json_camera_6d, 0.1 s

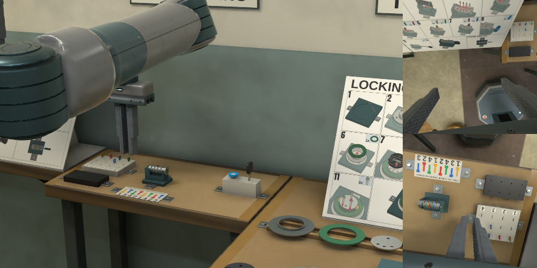R -174 35 1606, 2 95 31, -90 -11 42, 13. L -520 -191 1544, 2 95 31, 94 9 -34, 128. Camera 590, -2 -95 -31
{"right": {"position": [-0.174, 0.035, 1.606], "rotation": [-0.432, 0.288, -0.854, -0.901, -0.114, 0.418], "gripper": 0.013}, "left": {"position": [-0.520, -0.191, 1.544], "rotation": [0.349, -0.293, 0.890, 0.937, 0.091, -0.337], "gripper": 0.128}}

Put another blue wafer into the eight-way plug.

{"right": {"position": [-0.211, 0.042, 1.637], "rotation": [-0.432, 0.291, -0.854, -0.901, -0.114, 0.418], "gripper": 0.013}, "left": {"position": [-0.520, -0.192, 1.544], "rotation": [0.347, -0.293, 0.891, 0.938, 0.089, -0.336], "gripper": 0.128}}
